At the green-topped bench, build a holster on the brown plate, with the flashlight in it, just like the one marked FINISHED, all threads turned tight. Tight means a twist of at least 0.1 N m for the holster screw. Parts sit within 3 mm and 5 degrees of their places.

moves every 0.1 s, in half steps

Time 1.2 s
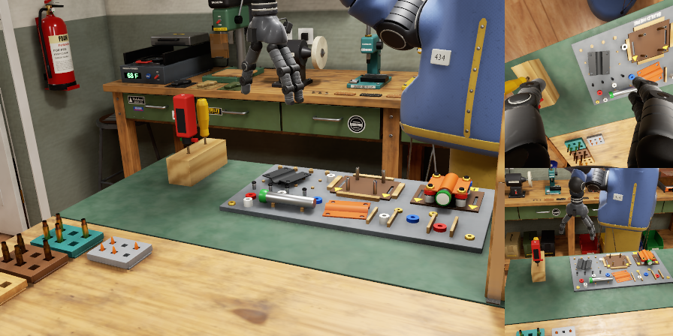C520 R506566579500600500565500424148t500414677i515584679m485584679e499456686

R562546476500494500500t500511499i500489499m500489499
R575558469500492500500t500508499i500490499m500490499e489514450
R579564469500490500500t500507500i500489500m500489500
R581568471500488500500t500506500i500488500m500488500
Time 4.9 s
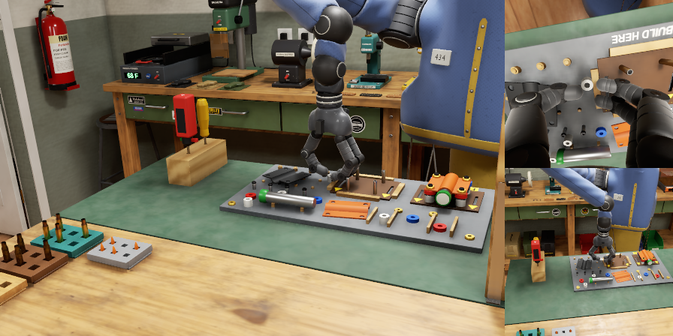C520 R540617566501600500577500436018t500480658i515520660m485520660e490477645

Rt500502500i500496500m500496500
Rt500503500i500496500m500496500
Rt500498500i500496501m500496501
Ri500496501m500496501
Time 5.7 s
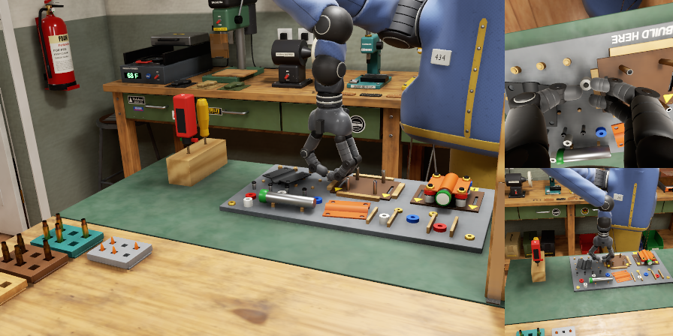C520 R540617566501600500577500436010t500478659i515510661m485510660e490477645

Rt500504499i500499499m500499499
Rt500506498i500499498m500499498
Rt500508497i500497497m500499498
Rt500506497
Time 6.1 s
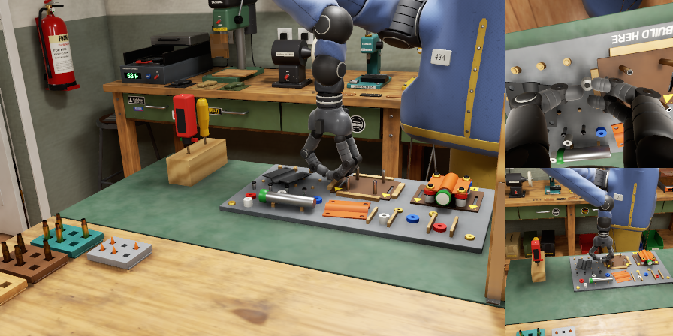C520 R540617566501600501577500436007t500481659i515513661m485508659e490477645

R503490499t500506497i500493496m500498499
R504476499499502502500
R515460499499510502500t500505498i500492496
R533446496500522500500m500499500
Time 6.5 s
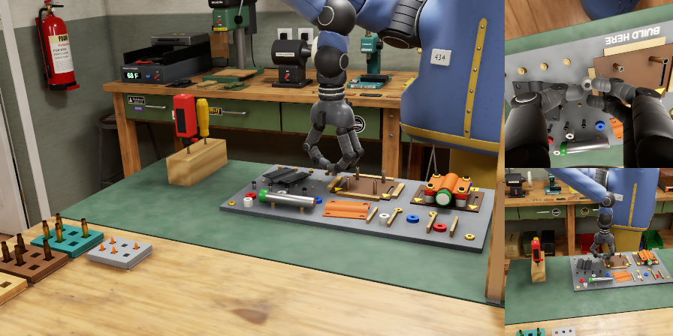C520 R541611565500600500573500432006t500481659i515513661m485507658e491475647

R551450493500528500500e518472491
R564468489500530500500e519480473
R559488487500524500500e515492467
R542502492500514500500
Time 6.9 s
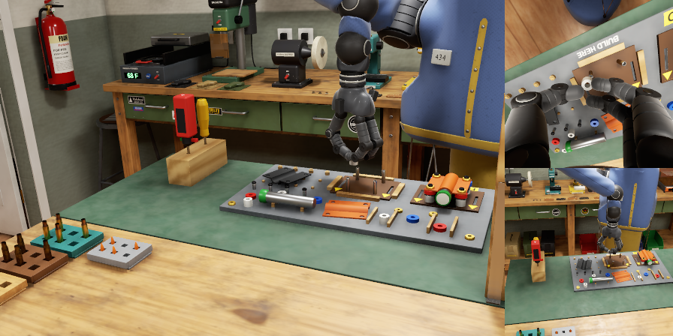C520 R553606563500600500559500419006t500481659i515513661m485506658e495469641

R524504497500506500500
hold
hold
hold
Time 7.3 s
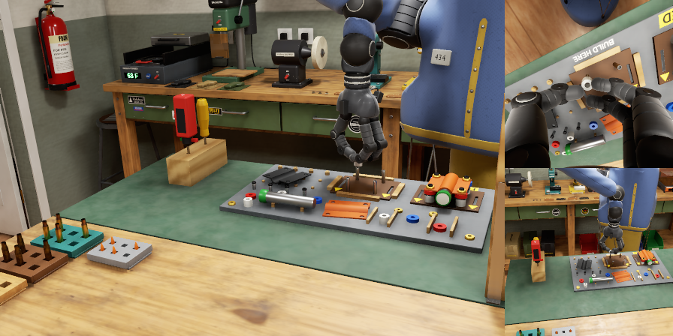C520 R555607563500600500558500418006t500481659i515513661m485506658e496470639

hold
R503504499500502500500
R500508500
R500510500
R502508501
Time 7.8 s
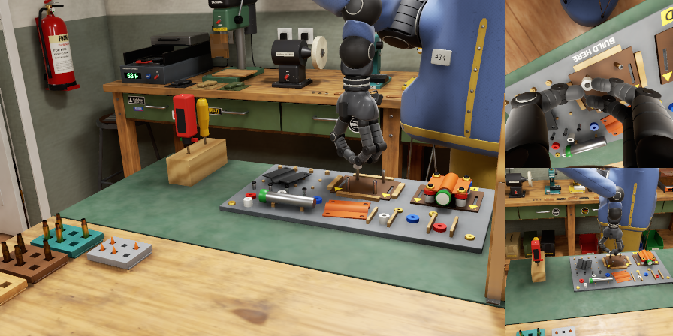C520 R554608563500600500557500418006t500481659i515513661m485506658e495471638

R504504501
hold
hold
hold
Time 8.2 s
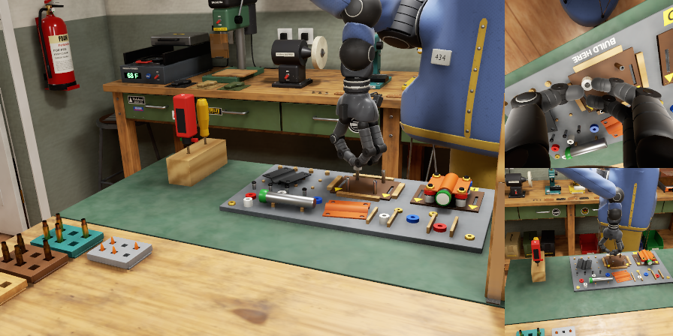C520 R555609563500600500557500418006t500481659i515513661m485506658e495472638

R503510499
R503520499
R503524499
R504522499
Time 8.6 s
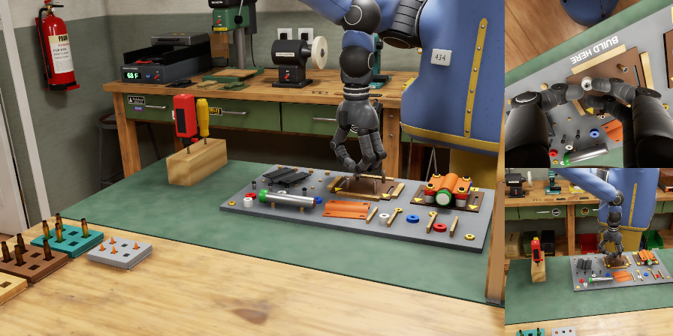C520 R555614563500600500557500418006t500481659i515513661m485506658e494475636

R504516501
R502510501
R502504501
hold
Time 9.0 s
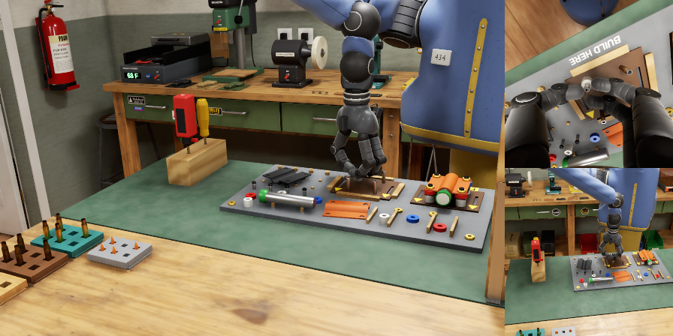C520 R555616563500600500557500418006t500481659i515513661m485506658e493477635

hold
Rt500503499i500496498
Rt500499500i500499500
Rt500498500i500502500m500502500
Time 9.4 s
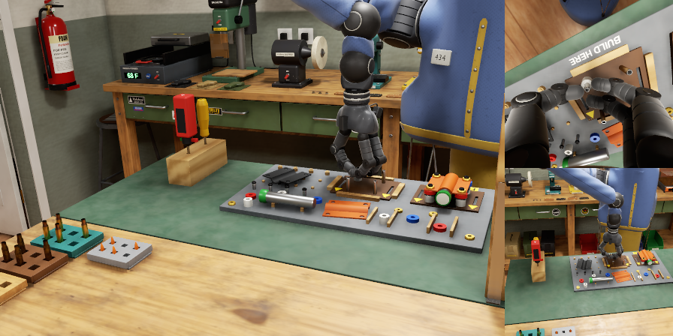C520 R555616563500600500557500418007t500480659i515512661m485506658e493477635

Rt500497500i500503500m500503500
Rt500495500i500508500m500509501
Rt500492500i500511499m500516501
Rt500496499m500514501
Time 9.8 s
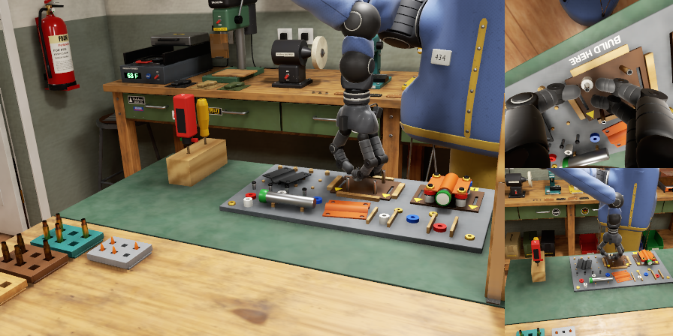C520 R555616563500600500557500418023t500474659i515521660m485517659e493477635

Rm500510501
Ri500502500
Rt500501500
R501488498500502500500
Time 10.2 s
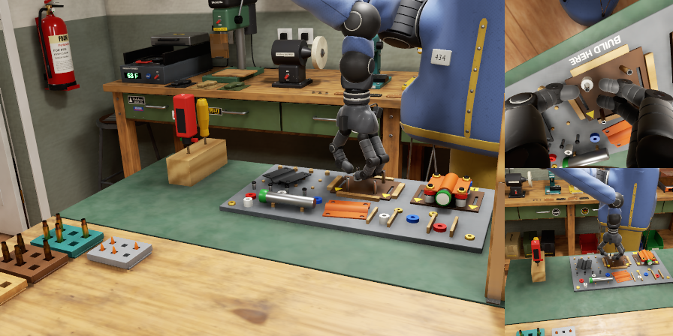C520 R555616563500600500557500418028t500474658i515524660m485524660e493477635

R495468496e505480518
R472458489500502500500e503476530
R443462475500504500500e495488536
R419476466500506500500e490502532
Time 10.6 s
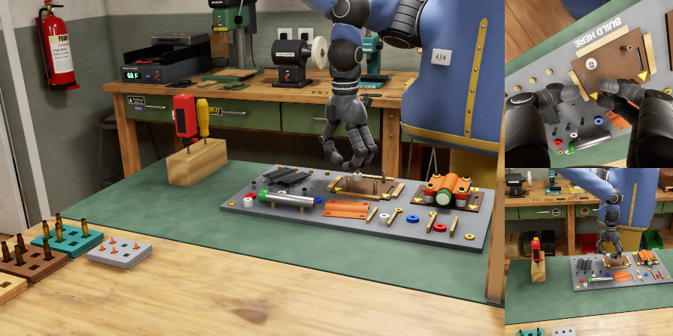C520 R545608559500600500555500416028t500474659i515524660m485524660e494473640

R405488461500508500500e488510524
R403494461500510500500e489512515
R405496461499510502500e489514507
R407498462499510502500e491516501
